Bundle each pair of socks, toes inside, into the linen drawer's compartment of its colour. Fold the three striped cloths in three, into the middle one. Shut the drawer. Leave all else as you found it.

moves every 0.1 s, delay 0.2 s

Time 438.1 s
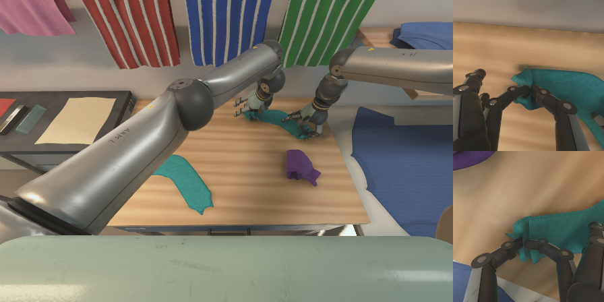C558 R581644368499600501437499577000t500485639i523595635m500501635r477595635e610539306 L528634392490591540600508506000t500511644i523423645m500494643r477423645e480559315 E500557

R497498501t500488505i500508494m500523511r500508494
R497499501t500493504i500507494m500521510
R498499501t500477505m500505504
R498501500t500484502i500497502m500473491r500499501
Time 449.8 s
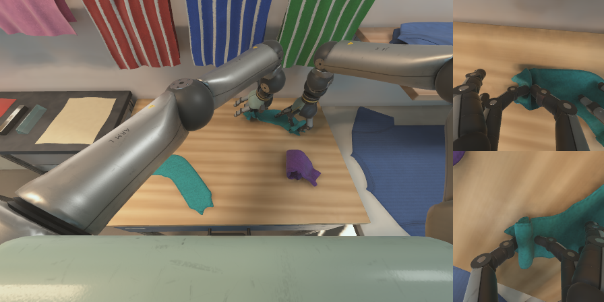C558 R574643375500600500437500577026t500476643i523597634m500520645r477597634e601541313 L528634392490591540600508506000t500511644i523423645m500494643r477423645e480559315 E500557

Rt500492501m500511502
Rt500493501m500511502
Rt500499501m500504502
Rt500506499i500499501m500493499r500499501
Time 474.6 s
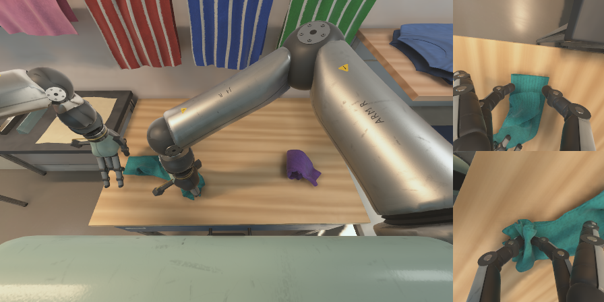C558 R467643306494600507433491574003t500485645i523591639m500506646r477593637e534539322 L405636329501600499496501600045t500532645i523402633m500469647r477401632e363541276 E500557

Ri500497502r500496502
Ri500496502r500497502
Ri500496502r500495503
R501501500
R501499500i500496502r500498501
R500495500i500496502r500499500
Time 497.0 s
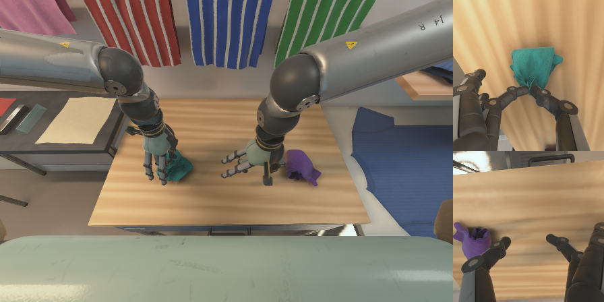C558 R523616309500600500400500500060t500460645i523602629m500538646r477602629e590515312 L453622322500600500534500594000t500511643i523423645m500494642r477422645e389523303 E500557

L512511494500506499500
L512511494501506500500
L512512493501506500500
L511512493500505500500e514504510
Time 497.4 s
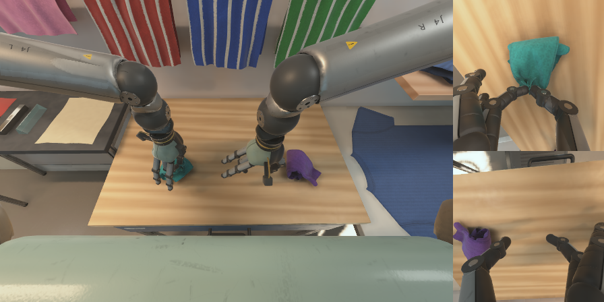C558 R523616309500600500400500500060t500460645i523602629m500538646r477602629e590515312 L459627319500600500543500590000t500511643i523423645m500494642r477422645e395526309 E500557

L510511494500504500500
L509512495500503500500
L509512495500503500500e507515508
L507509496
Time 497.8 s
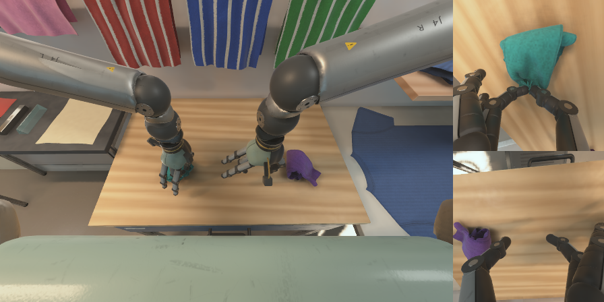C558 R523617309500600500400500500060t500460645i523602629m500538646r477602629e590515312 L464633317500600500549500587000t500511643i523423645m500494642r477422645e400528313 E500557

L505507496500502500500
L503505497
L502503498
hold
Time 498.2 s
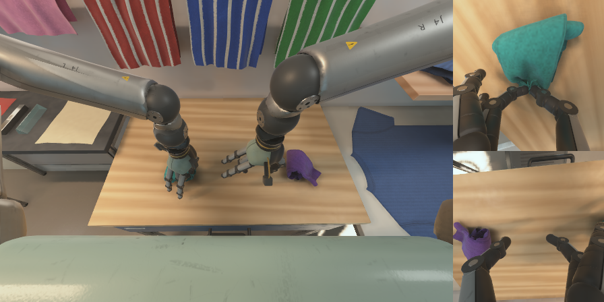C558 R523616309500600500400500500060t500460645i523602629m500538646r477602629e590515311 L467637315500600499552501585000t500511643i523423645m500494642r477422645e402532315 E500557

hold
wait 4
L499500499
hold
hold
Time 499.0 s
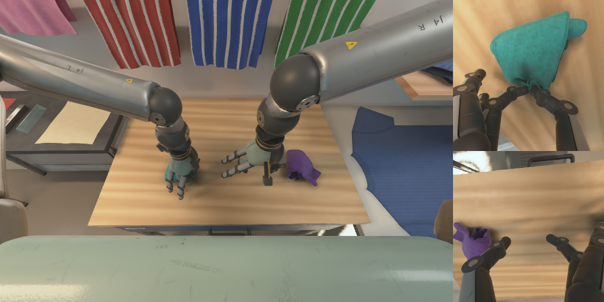C558 R523617309500600500400500500060t500460645i523602629m500538646r477602629e590515312 L467638315500600499552500585000t500511643i523423645m500494642r477422645e402532315 E500557

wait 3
Lt500480489i500497499m500528483r500498499
Lt500498497i500488494m500507496r500489494
Lt500521502i500480489m500479504r500483490
L500500499t500528502i500482489m500468504r500482489
Lt500529502i500487491m500466504r500485489
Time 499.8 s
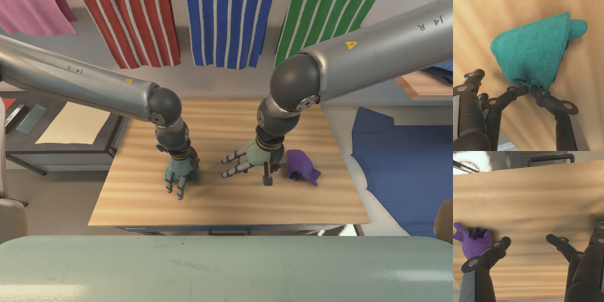C558 R523617309500600500400500500060t500460645i523602629m500538646r477602629e590515312 L467638315500600499552500585001t500512643i523416642m500494642r477416642e402532315 E500557

Lt500517501i500494495m500481501r500491492
Lm500493500
Lt500502500i500497497m500499500r500496496
Li500498498r500496496
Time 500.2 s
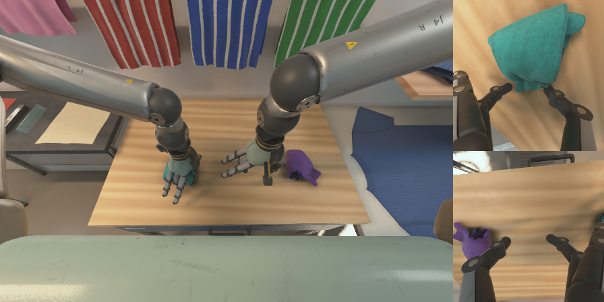C558 R523617309500600500400500500060t500460645i523602629m500538646r477602629e590515312 L467638315500600499552500585059t500539645i523400632m500462647r477401633e402533315 E500557

L501500499i500498498
Li500497497
L500501499
Lr500496496
Li500496497
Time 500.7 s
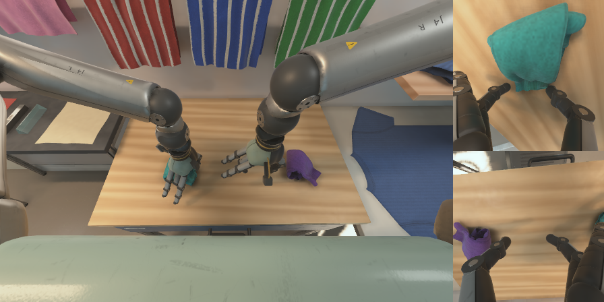C558 R523617309500600500400500500060t500460645i523602629m500538646r477602629e590515312 L467638315500600499552500585060t500539645i523400631m500461647r477402633e403533315 E500557

L500500499
Li500498498
Lr500496496
hold
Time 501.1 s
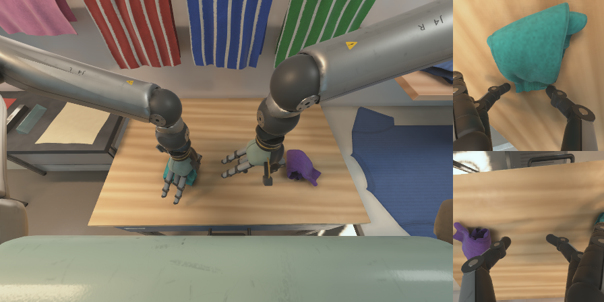C558 R523617309500600500400500500060t500460645i523602629m500538646r477602629e590515312 L467639315500600499552500585060t500539645i523397629m500461647r477402633e402533315 E500557

hold
Lr500493494
hold
Lr500496496
L501498498
L502495498
L504491497r500496497
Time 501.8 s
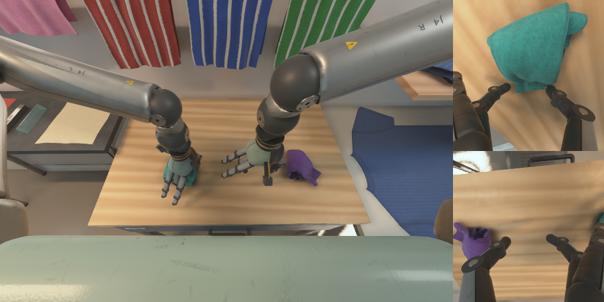C558 R523617309500600500400500500060t500460645i523602629m500538646r477602629e590515312 L467639315500600499552500585060t500539645i523397629m500461647r477398630e403533315 E500557

L506486496r500496496
L505482496
L503478497r500499499
L498477499
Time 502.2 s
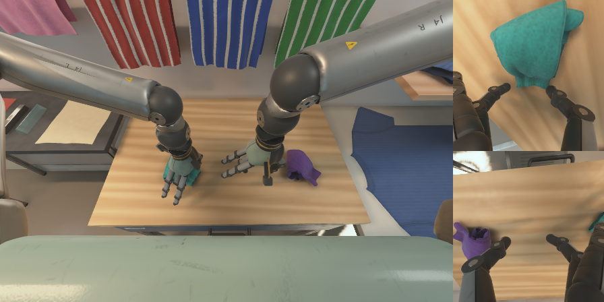C558 R523617309500600500400500500060t500460645i523602629m500538646r477602629e590515311 L469634314500600500552500585060t500539645i523397629m500461647r477398630e404530315 E500557

L491477502500499500500
L485478503500498500500
L481479504
L479483504500499500500t500501500
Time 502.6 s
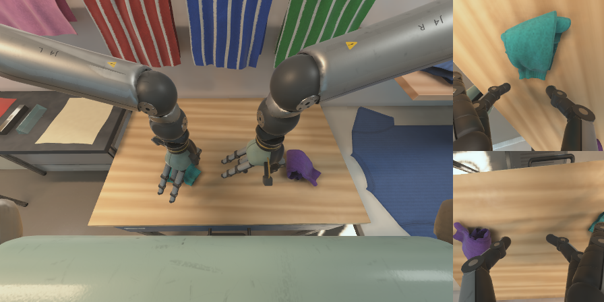C558 R523617309500600500400500500060t500460645i523602629m500538646r477602629e590515312 L466625315500600500551500586060t500539645i523397629m500461647r477397629e398524310 E500557

L479488504
L481492503500499500500t500504500m500497500e485492485
L482495502e489486485
L483496501500499501500e490491488
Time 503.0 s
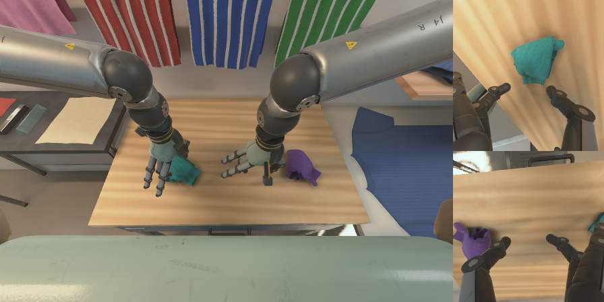C558 R523617309500600500400500500060t500460645i523602629m500538646r477602629e590515312 L458618316501600500550500587061t500540645i523397629m500461647r477397629e389521303 E500557

L483496501t500504500m500496500e488497489
L483497501500499500500m500497500e486501488
L482497502500499500500t500506500m500495500
L482498501t500503500m500498500
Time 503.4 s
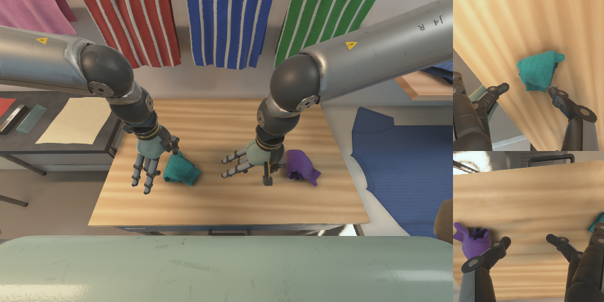C558 R523617309500600500400500500060t500460645i523602629m500538646r477602629e590515312 L450617317500600500549500587068t500544645i523397629m500458647r477397629e384518297 E500557

L483498501500499500500t500505500m500495500
L484498501t500502500m500498500
L483498500t500505500m500495500
L483498500t500502500m500498500
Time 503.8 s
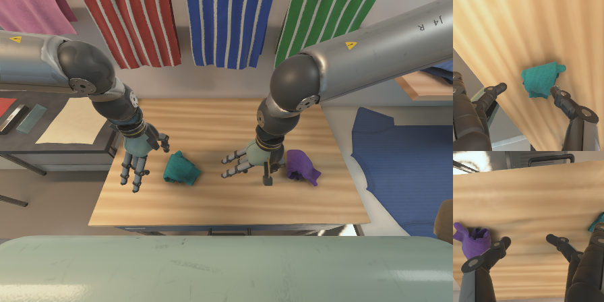C558 R523617309500600500400500500060t500460645i523602629m500538646r477602629e590515312 L442616318501600500548500588077t500548645i523397629m500454647r477397629e378520291 E500557

L483498500500499501500t500505500m500495500
L484499500t500502500m500498500
L486499500t500505500m500495500
L490499499t500502500m500498500
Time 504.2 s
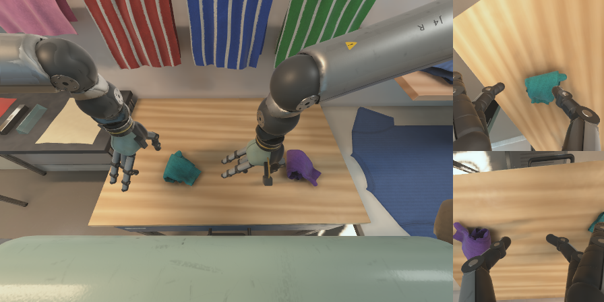C558 R523617309500600500400500500060t500460645i523602629m500538646r477602629e590515312 L434616319500600499547500588084t500551645i523397629m500450647r477397629e373523286 E500557

L494499499t500505500m500495500
L497499499t500506500m500495500
hold
hold
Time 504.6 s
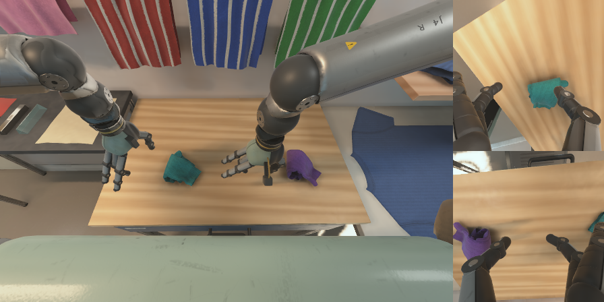C558 R523617309500600500400500500060t500460645i523602629m500538646r477602629e590515312 L430616319500600499547500588092t500555645i523397629m500446647r477397629e371524284 E500557

hold
hold
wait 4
L501499499 B497500500
B489500500
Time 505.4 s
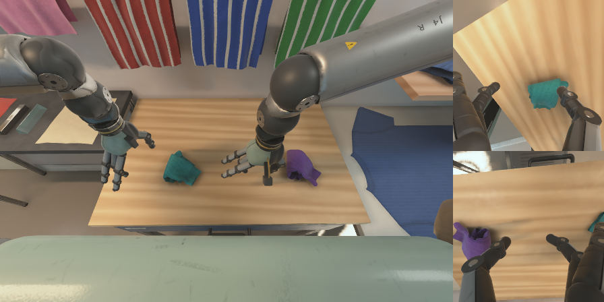C558 R523617309500600500400500500060t500460645i523602629m500538646r477602629e590515312 L430616319500600499547501588099t500559645i523397629m500443647r477397629e371524284 E500557

B477500500
B466500501
L501497495 B455500501
B446500501
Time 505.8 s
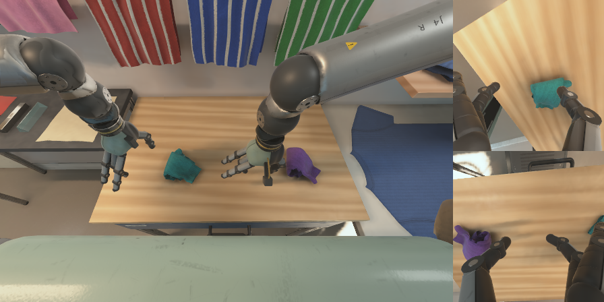C558 R523617308500600500400500500060t500460645i523602629m500538646r477602629e590514308 L430616318500600499547501588099t500559645i523397629m500443647r477397629e370524279 E500557

B441500500
B438500501
L501500500500499500500 B436499501
B435499501
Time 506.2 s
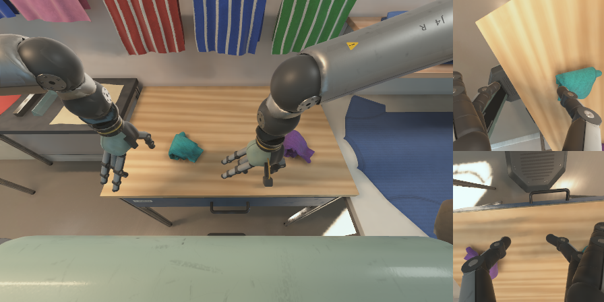C558 R523616309500600500400500500060t500460645i523602629m500538646r477602629e590515309 L430615319500600500547500588099t500559645i523397629m500443647r477397629e370524280 E500557

B438500501
B444500501
B451500500
B461500500
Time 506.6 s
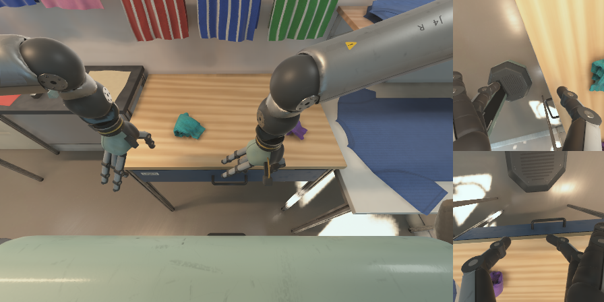C557 R523616309500600500400500500060t500460645i523602629m500538646r477602629e590515312 L430615319500600500546500589099t500559645i523397629m500443647r477397629e370524284 E500557

B471500500
B483500501
hold
hold
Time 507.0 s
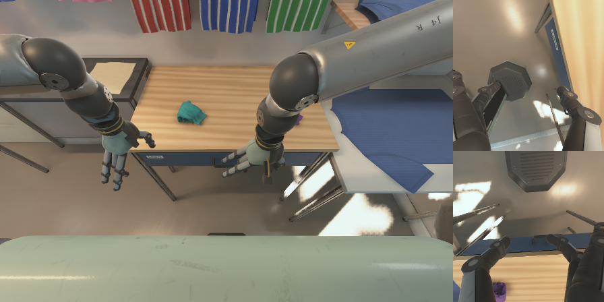C557 R523617310500600500400500500060t500460645i523602629m500538646r477602629e590515312 L430616320500600500546500589099t500559645i523397629m500443647r477397629e371524284 E500557

hold
hold
hold
hold
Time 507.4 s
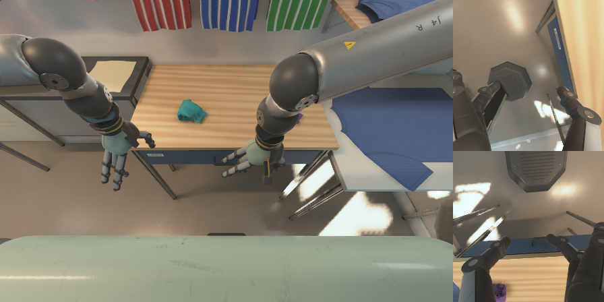C558 R523617309500600500400500500060t500460645i523602629m500538646r477602629e590515311 L430616319500600499546501589099t500559645i523397629m500443647r477397629e371524283 E500557

hold
hold
R501501500501499500500
R501503500502498500500m500499500
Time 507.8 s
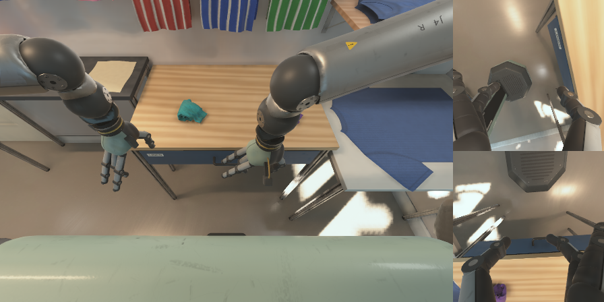C558 R523617309500600500400500500060t500460645i523602629m500538646r477602629e590515312 L430616319500600500546500589099t500559645i523397629m500443647r477397629e371524284 E500557

R500506502503495499500t500504500i500499501m500494500r500499501
R500509503504493499500t500501500i500500499m500499500r500500499
R500512505506491499500t500503500m500496500r500499500
R501515507508488499500t500508499i500497502m500489498r500496503
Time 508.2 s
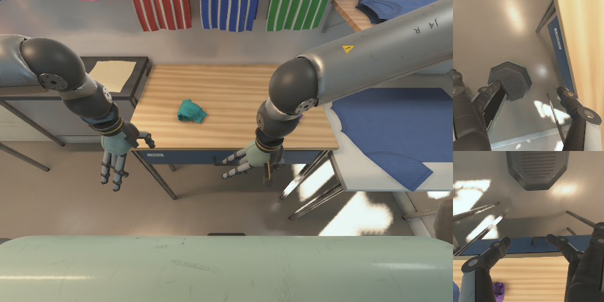C558 R523619310500600504400501495056t500461645i523602630m500536646r477602630e588516313 L430616319500600500546500589099t500559645i523397629m500443647r477397629e370524284 E500557

R501517508509487498500t500501500i500502498m500499500r500501499
R500518507509486498500t500505499i500503497m500494499r500500501
R499517507509486498500t500500501i500507494m500504501r500503498
R500516507509486498500t500501501i500505496m500501501
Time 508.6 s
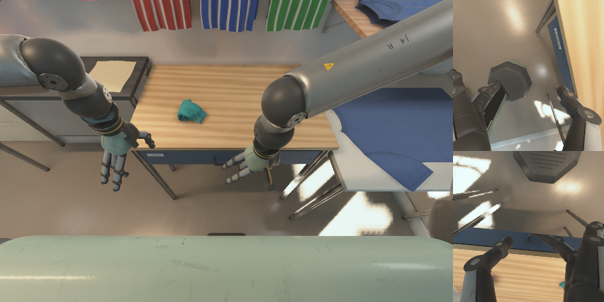C558 R523626314501599515403505477047t500465644i523597634m500530646r477600631e583519316 L430616319500600500546500589099t500559645i523397629m500443647r477397629e370524283 E500557

R500516507510485498500i500503497e490509507
R500515505510486499500t500501500i500502498m500499500e490509506
R500513505510486499500t500503499i500501499m500496499
R500512505509486498500t500506499i500498502m500491498r500497502
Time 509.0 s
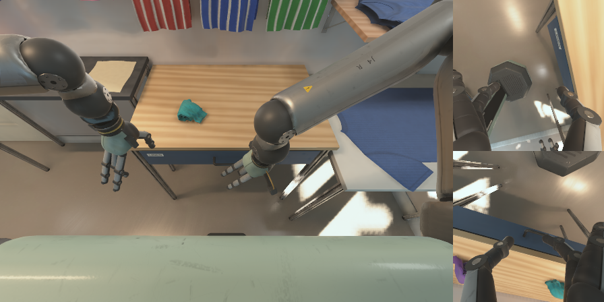C558 R522633318499596528410512458048t500466645i523601630m500532647r477603629e578524319 L430616319500600500546500589099t500559645i523397629m500443647r477397629e371524283 E500557

R499510504509486498500t500501500i500501500m500499500r500499500
R498509503509486498500t500505499i500498502m500494499r500499501
R498508502510486498500t500499500i500501499m500504501r500502498
R498507502510486499500t500500501m500503501
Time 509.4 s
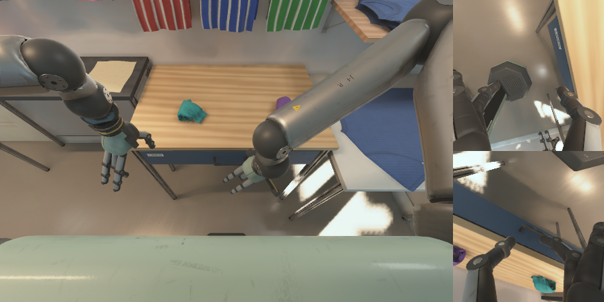C558 R521639320495591541421521442039t500469645i523602630m500527646r477601630e575529321 L430616319500600499546500589099t500559645i523397629m500443647r477397629e371524283 E500557

R498507501509486499500t500499501
R498506501509486498500i500502498m500501500r500503497
R496506501509486498500r500504496e508521502
R495506500509486498500t500501500m500499500r500504497e520528498
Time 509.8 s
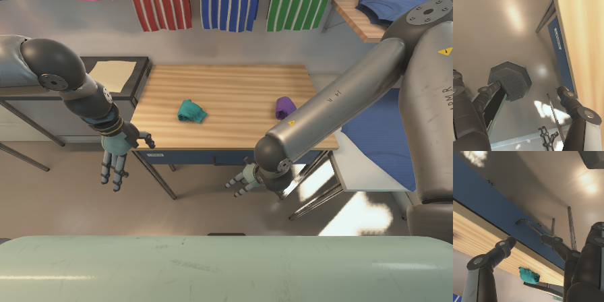C558 R520642322487585551436532430042t500469645i523601631m500529647r477599633e575535323 L430616319500600500546500589099t500559645i523397629m500443647r477397629e371524284 E500557

R495505500509486499500r500504496e534531494
R495505500509486499500i500502498r500503497e543528489
R496504500508488499500i500503497e540517487
R497503499506491499500e529505489
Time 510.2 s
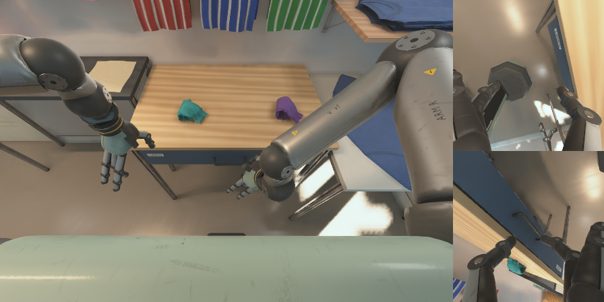C558 R517644323478578558452543423041t500470645i523601631m500528646r477602630e586547321 L430616319500600499546500589099t500559645i523397629m500443647r477397629e371524283 E500557

R495502498505492499500e518497492
R494501499505492500500t500501500m500499500e515494494
R495501500505492500500e514501493 Le502500502
R496500502505492500500e517514490
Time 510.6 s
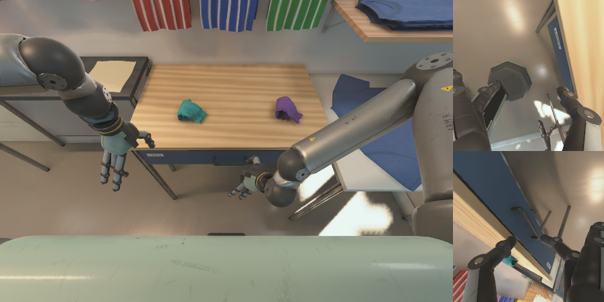C558 R516647323471573562464551422040t500470645i523601631m500528646r477603629e596549317 L430616319500600500546500589099t500559645i523397629m500443647r477397629e370524284 E500557

R496501502505492500500e524530485
R496503503506490500500t500501500e525536482
R495505505508488499500e515531486
R493507506510486499500m500499500e508526490
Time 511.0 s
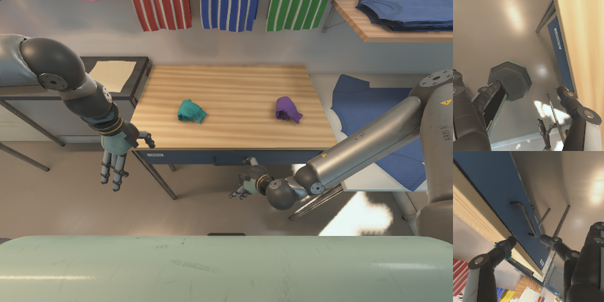C558 R514648324465570563474557422039t500471645i523601631m500527646r477603629e605560311 L430616319500600500546500589099t500559645i523397629m500443647r477397629e370524283 E500557

R492508506511485499500e507521491
R493509506510485499500t500502500i500502498m500498500e509517489
R494510505509486499500t500501500i500503497m500499500e511514488
R495511505506490499500e508513490
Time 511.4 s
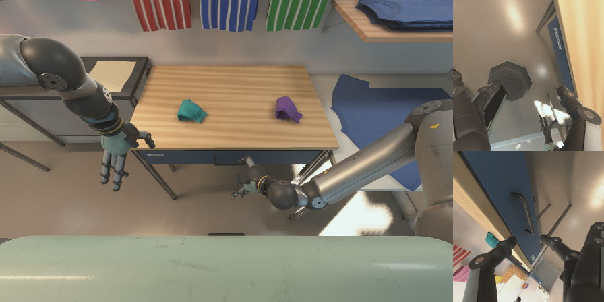C558 R511651327454562564491568427037t500471645i523601631m500527646r477603629e608569307 L430616319500600499546500589099t500559645i523397629m500443647r477397629e371524283 E500557

R496511507e506513491
R497509507e504510493
R498507505e502508495 L500499499
R499504503e501505497
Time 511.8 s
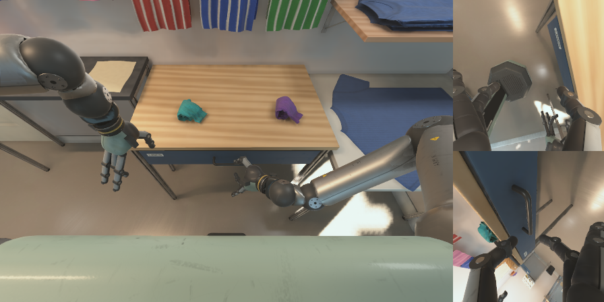C558 R509656330448558562500573432036t500472645i523600631m500526646r477603629e611574303 L430615319500600500546500589099t500559645i523397629m500443647r477397629e370524284 E500557

hold
R500499499
hold
hold
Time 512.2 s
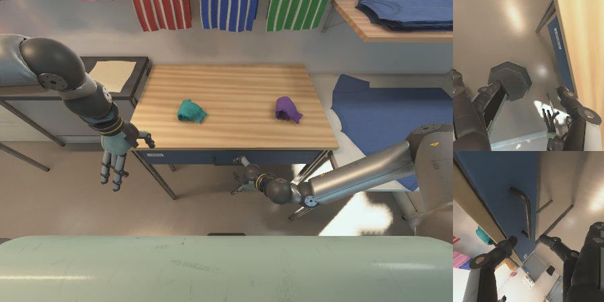C558 R508657331448558562500573432036t500472645i523600631m500526646r477603629e611576302 L430616319500600500546500589099t500559645i523397629m500443647r477397629e370524284 E500557

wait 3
R499499499
hold
R500500499
hold
hold
R500500500
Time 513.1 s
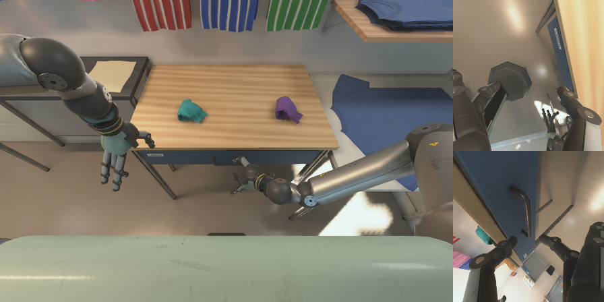C558 R508658331448558562500573432036t500472645i523600631m500526646r477603629e611576302 L430616319500600499546500589099t500559645i523397629m500443647r477397629e370524284 E500557

R499501502t500501500i500502498m500499500e502505496
R498503504501500501500t500504499m500495499r500499501e502508495
R498505505t500502500m500499500r500501500e500507497
R496505506t500503499m500496499r500500501e499506498
R496505507t500507499i500500499m500491498r500495504e499506498
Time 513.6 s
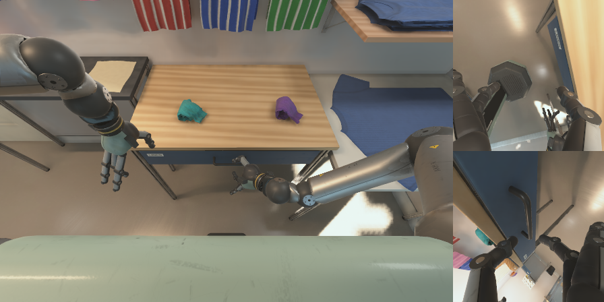C558 R507659333447557563499573432032t500474645i523600632m500524646r477602629e612578301 L430615319500600499546500589099t500559645i523397629m500443647r477397629e370524284 E500557

R496505506t500501500i500503497m500499500r500499500e499507498
R496505506t500504499i500502498m500495499r500498501e499507498
R496505506t500498501i500507494m500504502r500503497e498507498
R496505505i500504496r500502499e498507498
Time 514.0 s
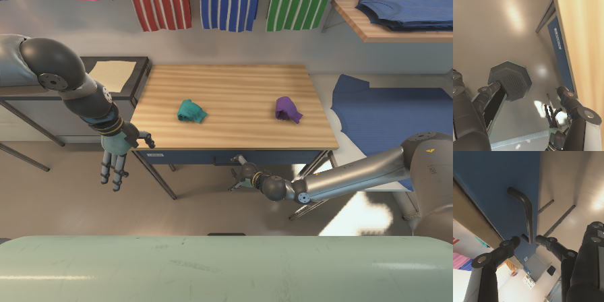C558 R506661336447557563499573432023t500478644i523598634m500518645r477599632e611581300 L430616319500600499546500589099t500559645i523397629m500443647r477397629e370524283 E500557

R495504505e497507498
R495505505t500499500i500502498r500501500e497507498
R495505505
R496505505
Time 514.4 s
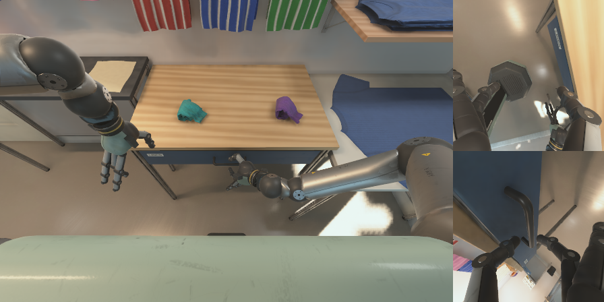C558 R503664339447557563499573432028t500476645i523601630m500522647r477603629e610585299 L430616319500600500546500589099t500559645i523397629m500443647r477397629e370524284 E500557

R496503504r500501499
R497502502
R499501501
hold
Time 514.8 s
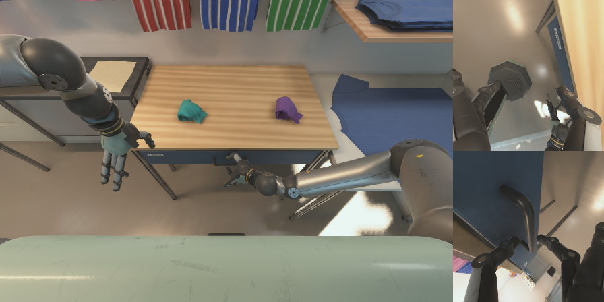C558 R501666341447557563499573432028t500476645i523603629m500522647r477601630e608587300 L430616319500600499546500589099t500559645i523397629m500443647r477397629e370524284 E500557

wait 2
Rt500503500m500496500r500501499
Rt500505500m500494500
hold
Rt500504500m500494499
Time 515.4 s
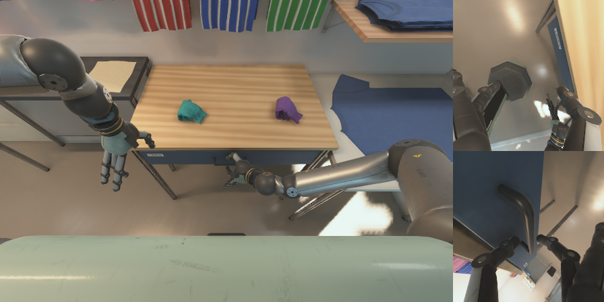C558 R501666341447557563499573432024t500478645i523603629m500519647r477601631e608587300 L430616319500600500546500589099t500559645i523397629m500443647r477397629e370524284 E500557

Rt500504500m500494499
Rt500504500m500494500
Rt500504500m500499500
Rt500504500m500501499
